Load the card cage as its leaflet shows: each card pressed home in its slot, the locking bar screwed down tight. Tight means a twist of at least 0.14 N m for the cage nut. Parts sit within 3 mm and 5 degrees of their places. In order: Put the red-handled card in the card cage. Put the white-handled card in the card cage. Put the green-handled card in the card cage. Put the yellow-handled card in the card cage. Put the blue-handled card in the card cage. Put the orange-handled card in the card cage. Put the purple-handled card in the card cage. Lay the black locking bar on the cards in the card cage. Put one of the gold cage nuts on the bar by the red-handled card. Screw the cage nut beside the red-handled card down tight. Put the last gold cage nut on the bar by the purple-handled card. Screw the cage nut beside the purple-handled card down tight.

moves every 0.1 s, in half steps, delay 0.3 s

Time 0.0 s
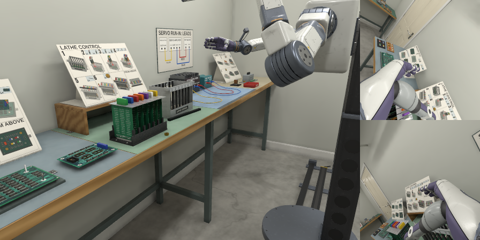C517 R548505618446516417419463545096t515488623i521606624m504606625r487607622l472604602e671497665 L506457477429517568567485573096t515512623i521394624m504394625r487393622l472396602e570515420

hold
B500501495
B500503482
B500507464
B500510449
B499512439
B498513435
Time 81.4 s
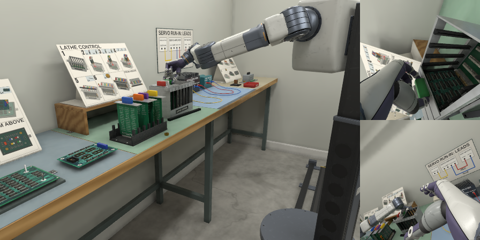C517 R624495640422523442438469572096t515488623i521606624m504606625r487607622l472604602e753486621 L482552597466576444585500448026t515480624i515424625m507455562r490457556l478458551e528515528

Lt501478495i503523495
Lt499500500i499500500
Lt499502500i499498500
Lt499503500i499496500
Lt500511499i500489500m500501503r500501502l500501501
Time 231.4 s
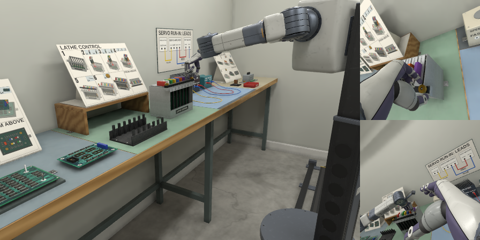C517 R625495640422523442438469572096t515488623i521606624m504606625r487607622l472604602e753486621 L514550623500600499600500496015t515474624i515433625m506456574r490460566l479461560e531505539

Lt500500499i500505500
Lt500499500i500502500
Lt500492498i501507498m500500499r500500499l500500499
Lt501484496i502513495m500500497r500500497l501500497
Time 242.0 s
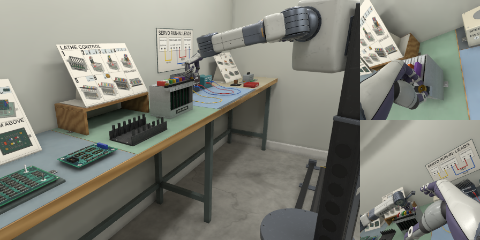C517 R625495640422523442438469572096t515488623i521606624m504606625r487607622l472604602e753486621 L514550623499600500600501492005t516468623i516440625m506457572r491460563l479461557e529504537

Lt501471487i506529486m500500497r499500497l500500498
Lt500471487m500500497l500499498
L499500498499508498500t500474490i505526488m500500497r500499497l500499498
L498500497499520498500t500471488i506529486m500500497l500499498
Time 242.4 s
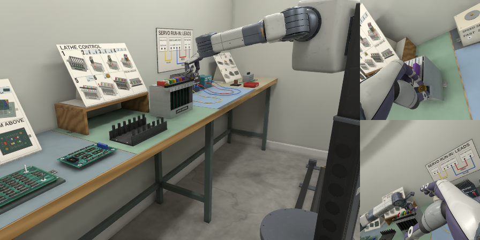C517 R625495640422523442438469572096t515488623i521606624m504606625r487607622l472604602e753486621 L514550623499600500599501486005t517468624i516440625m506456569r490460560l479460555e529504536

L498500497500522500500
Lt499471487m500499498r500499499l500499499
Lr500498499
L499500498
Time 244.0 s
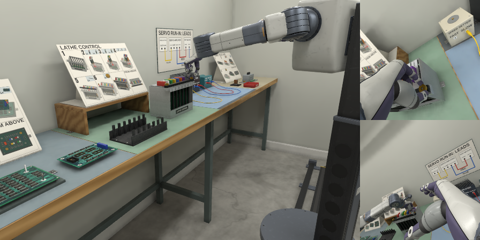C517 R625495640422523442438469572096t515488623i521606624m504606625r487607622l472604602e753486621 L514550622499600500593500462005t518468624i516440625m506455563r490457556l478458551e526505530

hold
hold
L498500501500512500500
L498500501500522500500
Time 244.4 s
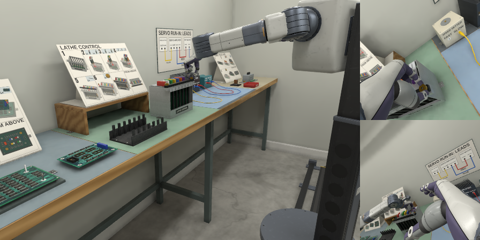C517 R625495640422523442438469572096t515488623i521606624m504606625r487607622l472604602e753486621 L514550622499600500589500454005t519467624i516440625m506455563r490457556l478458551e525505528

L497500499502520499500
hold
Lt494471488
hold
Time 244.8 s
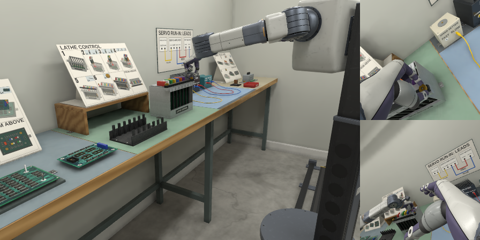C517 R625495640422523442438469572096t515488623i521606624m504606625r487607622l472604602e753486621 L514550622499600499586500448005t519467624i516440625m506455563r490457556l478458551e524505527

hold
L498500501500512500500
L498500501500524500500t493471487
L497500499500520500500
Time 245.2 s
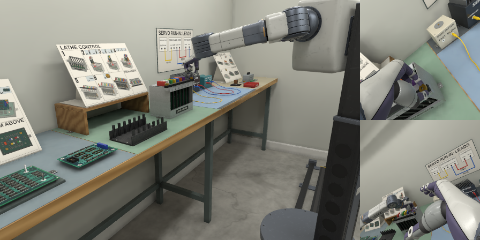C517 R625495640422523442438469572096t515488623i521606624m504606625r487607622l472604602e753486621 L514550622500600500584500445005t519468624i516440625m506455563r490457556l478458551e524505525

L497500499500510500500
hold
hold
hold
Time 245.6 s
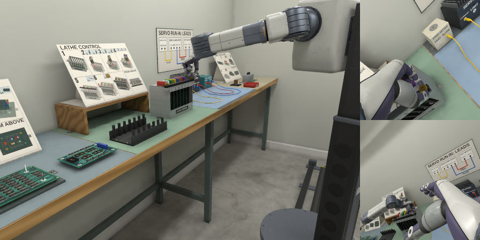C517 R625495640422523442438468572096t515488623i521606624m504606625r487607622l472604602e753486621 L514550622500600500578500437005t519468624i516440625m506455563r490457556l478458551e523505524

L498500501500512500500e496492493
L498500501500522500500t492471487
L498500501500520500500
hold
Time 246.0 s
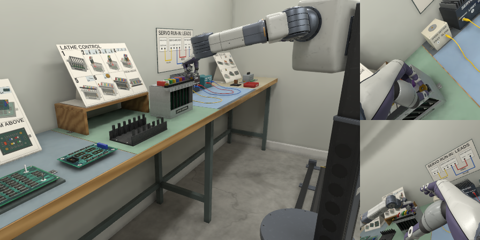C517 R625495640422523442438468572096t515488623i521606624m504606625r487607622l472604602e753486621 L514550622500600500576500434005t519468624i516440625m506455563r490457556l478458551e523504523

hold
hold
L497500499500514500500t491471486i506530484
L497500499500524500500
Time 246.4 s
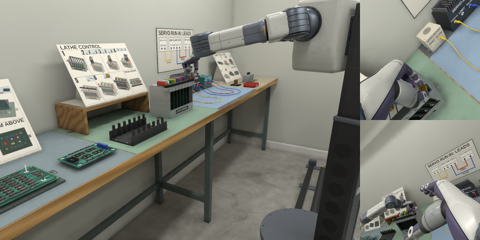C517 R625495640422523442438468572096t515488623i521606624m504606625r487607622l472604602e753486621 L514550623500600500570500429005t518468624i516440625m506455563r490457556l478458551e522504522

L497500499500520500500
hold
hold
L498500501500514500500
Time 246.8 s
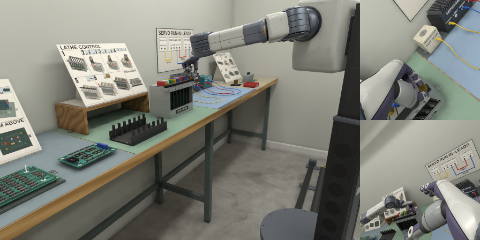C517 R625495640422523442438469572096t515488623i521606624m504606625r487607622l472604602e753486621 L514550623500600500563500422006t518468624i516440625m506455563r490457556l478458551e522504520

L498500501500524500500
L497500499500520500500
L497500499500510500500
Lt500475489
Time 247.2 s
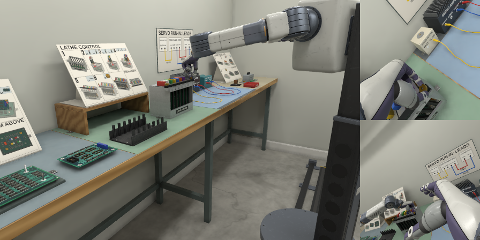C517 R625495640422523442438469572096t515488623i521606624m504606625r487607622l472604602e753486621 L514550623500600500558500418006t518468624i516440625m506455563r490457556l478458551e521504520

Lt510493498i505524488
hold
hold
L513498495t509492498i505524488
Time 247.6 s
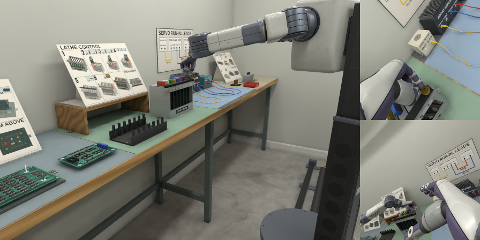C517 R624495640422523442438469572096t515488623i521606624m504606625r487607622l472604602e753486621 L512550623499600500553500415000t507446614i517448622m506455563r490457556l478458551e521504519

Lt509492497i505525487
Lt509491497i505525487
Lt509494498i504522489m500499498r499499499l500499499
Lt507502501i503514494r500499498l500499498
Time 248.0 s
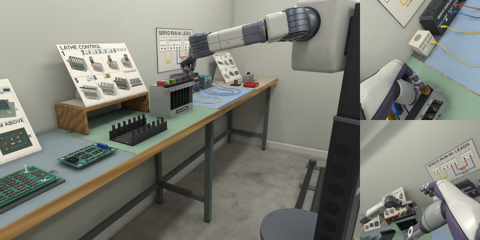C517 R624495640422523442438469572096t515488623i521606624m504606625r487607622l472604602e753486621 L512550623499600500553500415000t508446616i517448623m506455563r490457556l478458551e521504519

Lt506510504i501506499m500499497r500499498
Lt505516506i499500501r500499498
Lm500501502r500500502l501501502
Lt504503502i500512495m500502505r500501504l501502503
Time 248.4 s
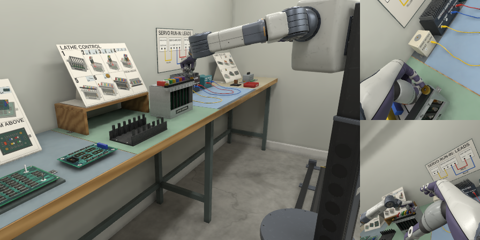C517 R624495640422523442438469572096t515488623i521606624m504606625r487607622l472604602e753486621 L512550623499600500553501415000t511447617i521446625m506454561r490457555l478457550e521504519

L512500497t505495498i502520490
L511494498499502498500t505499501i502516493m500500501r500500501
L510488497t505502502i502512495r499500499l500499499
L509482495t505504503i501510496
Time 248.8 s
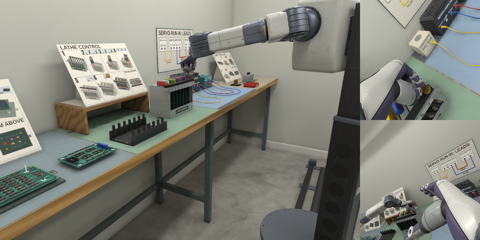C517 R624495640422523442438469572096t515488623i521606624m504606625r487607622l472604602e753486621 L512549623499600500553501415000t511451618i518445626m506455564r490457557l478459552e521503518

L509476495t504506503i499508497m500500499
L504480495t504505503i499505498
L500488500t504504503i500503499m500500501l501501500
Lt504505504i500501501m500501511r501502510l501503509
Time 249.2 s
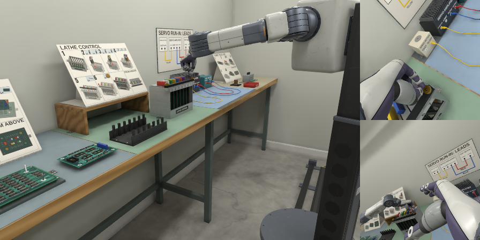C517 R625495640422523442438469572096t515488623i521606624m504606625r487607622l472604602e753486621 L513546622500600500552500415000t511454620i517447624m506455563r489457556l478458551e521502518

Lt504503503i500501501
Lt503499501i500502500
Lt501499499r500500502l500500502
Lt502494498i501506498m500500498r500500498l500500498
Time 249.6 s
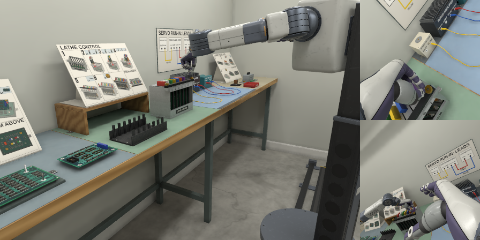C517 R624495640422523442438469572096t515488623i521606624m504606625r487607622l472604602e753486621 L513545622500600500552500415000t513460624i517447625m507456569r490459561l479461556e520502518

Lt501496499i500505499m500500497r500500497
Lm500500497l501500497
Lm500500497r500500497l501499498
Lt501495499i501505498l500499498
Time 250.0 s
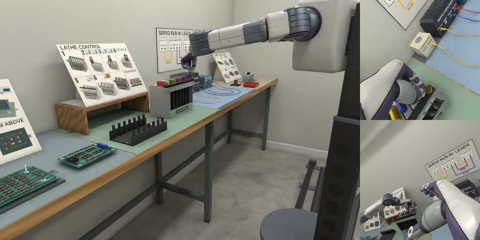C517 R625495640422523442438469572096t515488623i521606624m504606625r487607622l472604602e753486621 L513545622500600500552500415000t514459624i517448626m507456572r490460564l478461558e521502518

Lm500500498r499499498
Ll500500499
hold
Li501504499
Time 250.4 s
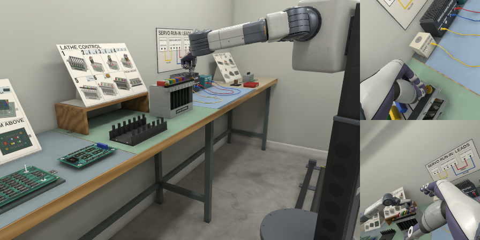C517 R625495640422523442438469572096t515488623i521606624m504606625r487607622l472604602e753486621 L513545622500600500552500415000t514460624i517449625m507456569r490459562l479460556e521502518

Lt501500499i501500500m500500501r500500501
L499498498t501509500i499491501m500500503r500500502l500500502
Lt501515500i498485500m500500505l500501504
Lt500514500i498485500m500500505r500500502
Lm500500502r500500502
Lm500500501r500500502
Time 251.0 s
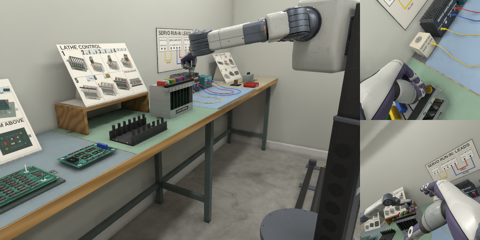C517 R625495640422523442438469572096t515488623i521606624m504606625r487607622l472604602e753486621 L513545622500600500552500415000t515463624i517444626m507456571r490459562l478460556e520502518

hold
L500502500500496500500r500501501
L501504502500484500500r500501501
L505504504500474500500
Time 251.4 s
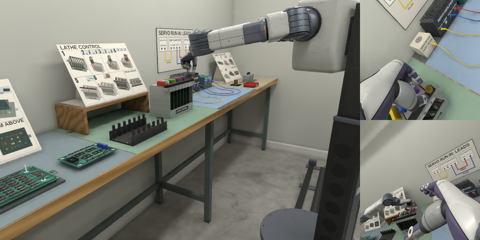C517 R625495640422523442438469572096t515488623i521606624m504606625r487607622l472604602e753486621 L513545622500600500552500415016t515474624i515432626m507456574r490459564l478461559e520502518

L507504503502470499500
L507504503500468500500
L505504501500468500500
L505504504500458500500
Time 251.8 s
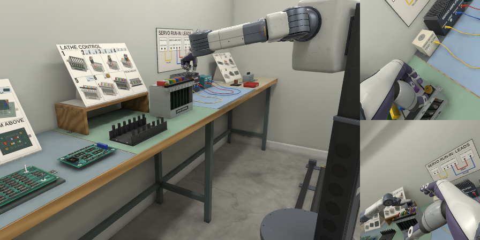C517 R625495640422523442438469572096t515488623i521606624m504606625r487607622l472604602e753486621 L513545622500600500562500422016t514475624i515432626m507456574r490460566l478461559e521502520

L504504502500436500500
L501502502500416500500e527498565
L501498502500406500500
L500500500498420501500
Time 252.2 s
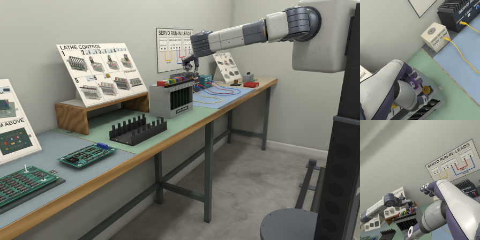C517 R625495639422523442438469572096t515488623i521606624m504606625r487607622l472604602e753486621 L514546623500600501581500441016t514475624i515432626m507456574r490460566l478461559e524504526

L500510500498456501500
L499516498
L499518498
L500514500
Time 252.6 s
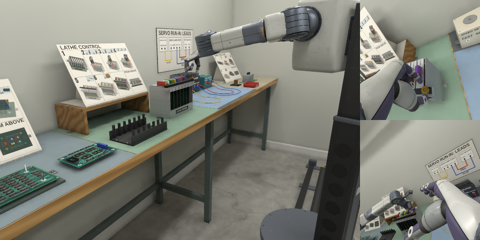C517 R625495640422523442438469572096t515488623i521606624m504606625r487607622l472604602e753486621 L515546623500600501599500489016t514475624i515432626m507456574r490460566l478461559e529504537

L500508500
hold
hold
L500500500
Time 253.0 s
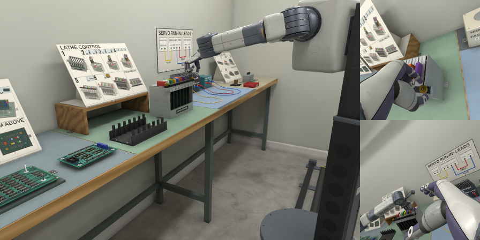C517 R624495639422523442438469572096t515488623i521606624m504606625r487607622l472604602e753486621 L514549623500600500600500496016t514475624i515432626m507456574r490460566l478461559e530505538

Lt501496501i500506500
L500500500499500498500
L500502500499498498500t500495500i500507500
Lt500494500i500507500
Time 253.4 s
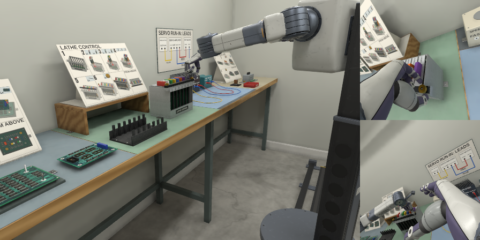C517 R625495640422523442438469572096t515488623i521606624m504606625r487607622l472604602e753486621 L514550623500600500600500496016t514475624i515432626m507456574r490460566l478461559e530505538

Lt500494500i501507500
Lt500495499i501508498
Lt502481493i504521491m500500498r500500498l501499498
Lt504469486i507533483m500500497r500500497
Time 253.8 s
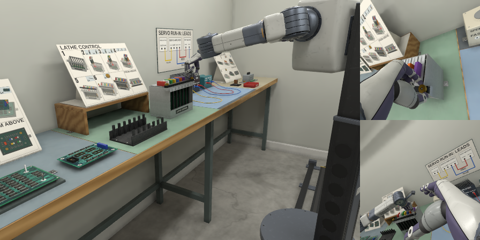C517 R625495640422523442438469572096t515488623i521606624m504606625r487607622l472604602e753486621 L514550623500600500600500496008t515470625i515438626m507456574r490460566l478461559e530505539

L500500500500502500500t505464482i507536479m500500497l501499497
L502500499500512500500t505463482i507536480m500500497r500500497
L501498497500522500500m500500497r500500497l501500498
L501498497500518500500t506464483m500500497l500500498
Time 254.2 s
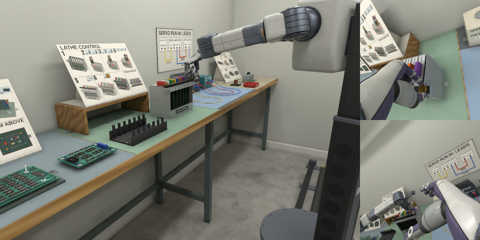C517 R624495640422523442438469572096t515488623i521606624m504606625r487607622l472604602e753486621 L514550623500600500600500497006t514469624i516441626m507456573r490460564l479460558e530505539

Lm500500497r500500497l500500498
hold
Lm500500497r500499497l500499498
hold
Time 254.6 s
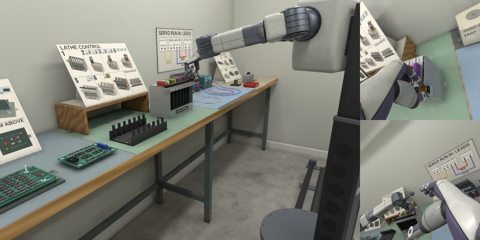C517 R624495640422523442438469572096t515488623i521606624m504606625r487607622l472604602e753486621 L514550622500600500599500486005t516468624i516441626m507456569r490460561l479460555e529505536

L500500500500506500500m500500497r500499498l500499498
L500500500500518500500
L500500500500522500500e488492479
Lm500499498r500499499l500499499
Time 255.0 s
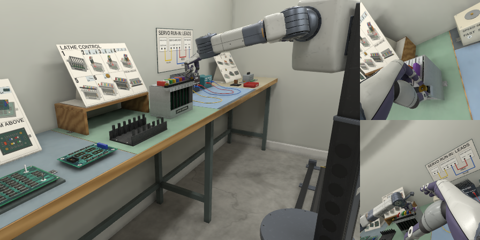C517 R624495640422523442438469572096t515488623i521606624m504606625r487607622l472604602e753486621 L514550622500600500599500486005t516468624i516441626m507456566r490459558l478459553e529505536

L501498502
Lt501464482r500498499
hold
L501500502500502500500
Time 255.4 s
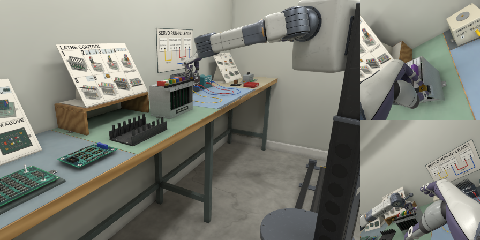C517 R625495639422523442438468572096t515488623i521606624m504606625r487607622l472604602e753486621 L514550622500600500597500475005t518468624i516441626m507455564r490459557l478459551e527504533

L500500500500512500500
L500498500500522500500
L500498500502520499500
Lt500464483
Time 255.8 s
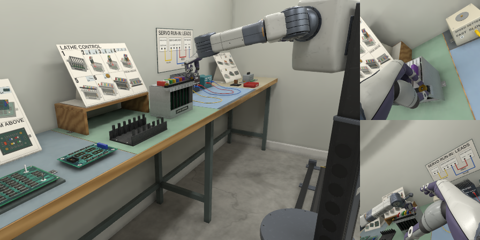C517 R625495640422523442438469572096t515488623i521606624m504606625r487607622l472604602e753486621 L514550622500600500597500474006t518468624i516441626m507455562r490457556l478458551e527504533

hold
hold
L500500500500512500500t498464483
L500500500500522500500
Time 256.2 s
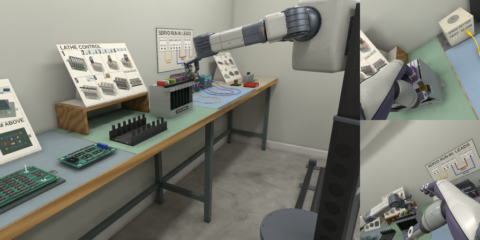C517 R624495639422523442438469572096t515488623i521606624m504606625r487607622l472604602e753486621 L514550622500600500593500464005t519468624i516441626m507455562r490457556l478458551e526505530

L500498500500520500500
hold
Lt496465483i508537480
hold
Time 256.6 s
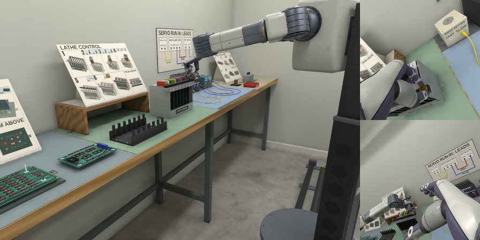C517 R625495640422523442438469572096t515488623i521606624m504606625r487607622l472604602e753486621 L514550622500600500590500456005t520468624i516441626m507455562r490457556l478458551e525505529

hold
L500500500500512500500
L499500498500524500500t495465483i508537479
L499500498500520500500
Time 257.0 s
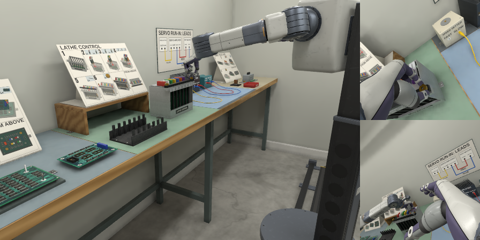C517 R625495640422523442438469572096t515488623i521606624m504606625r487607622l472604602e753486621 L514550622500600500589500454005t520468624i516440626m507455562r490457556l478458551e525505528

hold
Lt492465483
hold
hold
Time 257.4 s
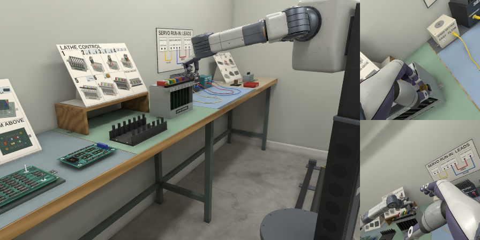C517 R625495640422523442438469572096t515488623i521606624m504606625r487607622l472604602e753486621 L514550622500600500584500445005t521468624i516441626m507455562r490457556l478458551e524505525

L500500500499514498500t491465483i507538478
L499500498500524500500
L499500498500520500500
hold
hold
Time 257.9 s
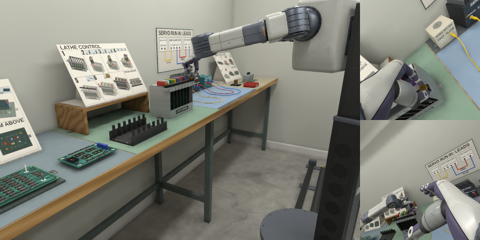C517 R625495640422523442438469572096t515488623i521606624m504606625r487607622l472604602e753486621 L514550623500600500581500441005t520467624i516441626m507455562r490457556l478458551e523505525

hold
hold
Lt495482494i503521492
Lt501500500i500501500
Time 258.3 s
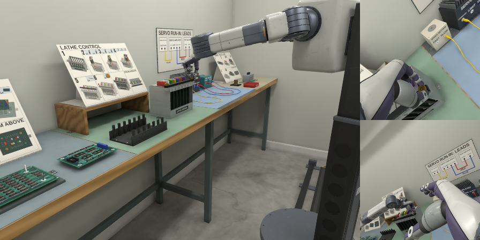C517 R625495640422523442438469572096t515488623i521606624m504606625r487607622l472604602e753486621 L514550623500600500577500436004t519467624i516441626m507455562r490457556l478458551e523505524

Lt500502500i500498500
Lt499504500i500496500
Lt496509500i499490499m500500502r500501502l500501501
Lt495520499i499479498m500503504r500503503l501502505
L500500500t496515500i499484499m499500507r500502506l500501503
Lt498508500i500492500m499500506r500501504l501502506
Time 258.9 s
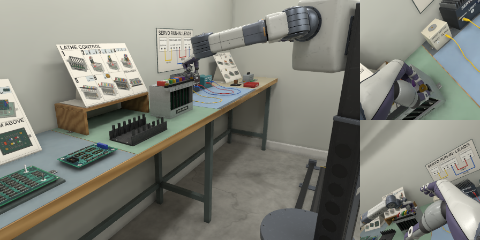C517 R625495640422523442438469572096t515488623i521606624m504606625r487607622l472604602e753486621 L514550622500600500577500436009t521470624i516437626m507455562r490457556l478458551e523505523

Lt499501500m500500506
Lm500501505r500500502
Lr500500502l500500502
Lm500500502
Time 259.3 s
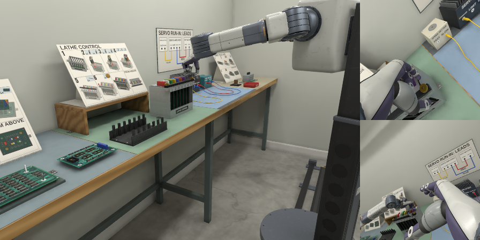C517 R625495640422523442438469572096t515488623i521606624m504606625r487607622l472604602e753486621 L514550622500600500577500436034t516487624i515420625m506456569r490459561l478460555e523505523

L500490500r500500502
L500470500r500500502
L499450498
L501434495502500503500r500500502e491466493
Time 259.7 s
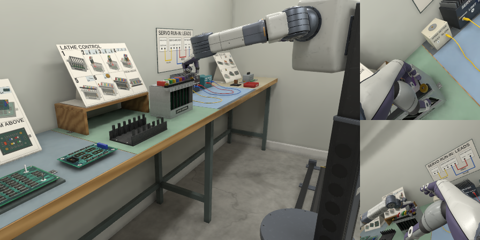C517 R625495640422523442438469572096t515488623i521606624m504606625r487607622l472604602e753486621 L514550622500600500577500436033t516486624i515420625m506457574r490459563l478461559e523504523

L502424485507498508500
L505416469511496514500
L508414458515494521500
L508410451518494526500
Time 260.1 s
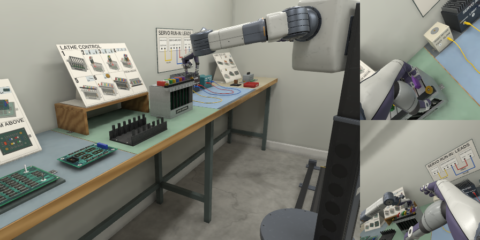C517 R625495640422523442438469572096t515488623i521606624m504606625r487607622l472604602e753486621 L514541622499600500577501436033t516486624i515420625m506457574r490460565l478461559e522501523

L507422454517494525500
L506440464514494520500
L503462477509496511500e494482478
L501482490503498505500
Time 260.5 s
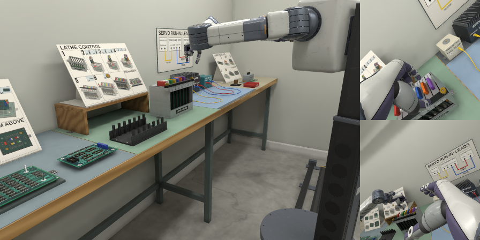C517 R625495640422523442438469572096t515488623i521606624m504606625r487607622l472604602e753486621 L514524615486598510578518440033t516486624i515420625m506457574r490460566l478461559e519495515

hold
hold
hold
hold
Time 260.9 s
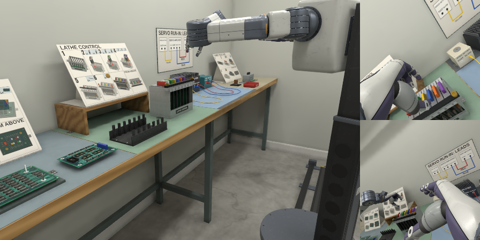C517 R625495640422523442438469572096t515488623i521606624m504606625r487607622l472604602e753486621 L515515609476596517577530444033t516486624i515420625m506457574r490460566l478461559e517492510

hold
hold
hold
hold
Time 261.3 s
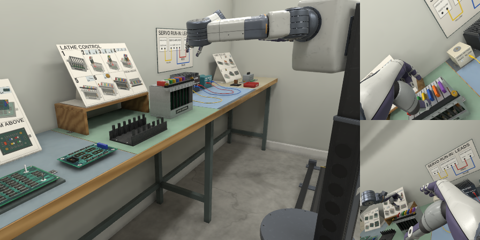C517 R625495640422523442438469572096t515488623i521606624m504606625r487607622l472604602e753486621 L515515609476596516577529444033t516486624i515420625m506457574r490460566l478461559e517492510

hold
hold
hold
hold
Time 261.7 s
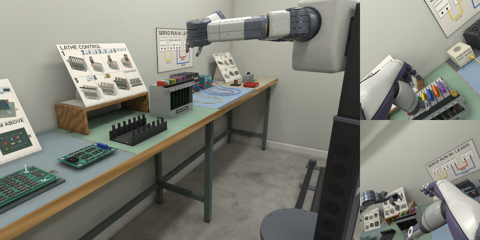C517 R625495640422523442438469572096t515488623i521606624m504606625r487607622l472604602e753486621 L515515609476596516577529444033t516486624i515420625m506457574r490460566l478461559e517492510

done
